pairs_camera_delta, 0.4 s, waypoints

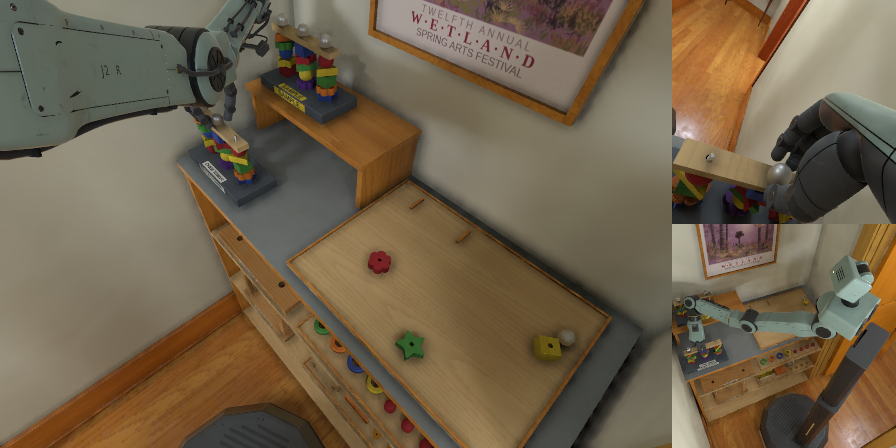R -284 -256 871, -2 65 76, -90 31 -29, 28, tips 20 33 149, 31 80 150, 8 79 150, -13 49 80. Base. Camera 678, 0 -64 -76

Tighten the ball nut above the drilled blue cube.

position x=+0 y=+0 z=+0 rotation rx=+0.0 ry=+1.2 rz=+1.3 grip=-3 thumb thumb_x=+0 thumb_y=+2 thumb_z=+0 index index_x=-1 index_y=-4 index_z=+0 middle middle_x=+1 middle_y=-3 middle_z=+0 ring ring_x=+0 ring_y=+0 ring_z=+0 | base forward=+0 left=+0 turn_left=+0.0
